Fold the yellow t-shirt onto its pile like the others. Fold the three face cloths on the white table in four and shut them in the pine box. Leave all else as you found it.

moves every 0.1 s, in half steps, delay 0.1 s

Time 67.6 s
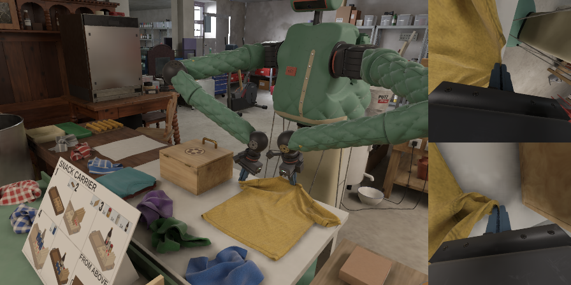C520 R535653536477595521430469564003e459540591 L586642513526592528562462568002e655536421

L521538526504500496500
L520536524504500496500
L512522516
L506506508
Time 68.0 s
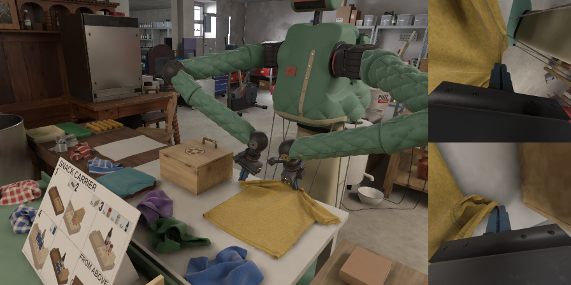C520 R535653536477595521430469564003e459540591 L591651518529590532561457567002e654542422

hold
hold
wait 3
L500498502498500500532
L502498504
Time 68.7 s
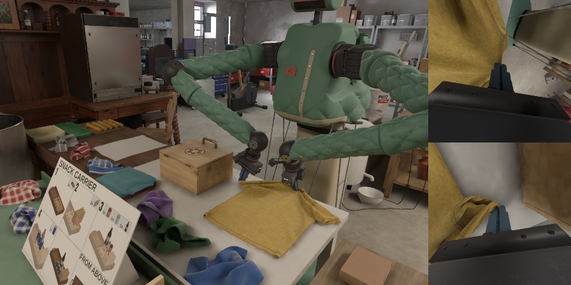C520 R535653536477595521430469564003e459540591 L591651518528591532561458567002e654543422

hold
hold
hold
hold
